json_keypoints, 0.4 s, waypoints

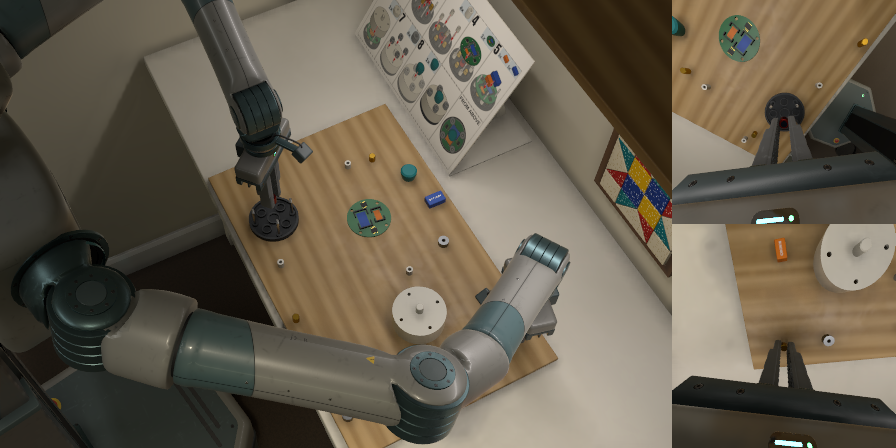R 665 -477 33, -1 1 -100, 42 91 0, 12. L 473 -12 94, 0 0 -100, -86 -51 0, 17. Base. Camera 34 -846 1534, 30 42 -86, 79 -61 -2
{"right": {"points": [665.9, -477.3, 152.9, 658.6, -491.0, 32.8, 671.9, -462.1, 32.9]}, "left": {"points": [472.5, -11.3, 213.6, 457.0, -21.2, 93.6, 489.0, -2.3, 93.7]}, "base": [0.0, 0.0, 0.000]}

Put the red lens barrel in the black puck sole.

{"right": {"points": [666.2, -477.1, 152.4, 659.4, -489.9, 32.4, 671.8, -462.9, 32.5]}, "left": {"points": [470.9, -12.0, 205.7, 455.4, -20.5, 85.8, 485.4, -3.1, 85.7]}}
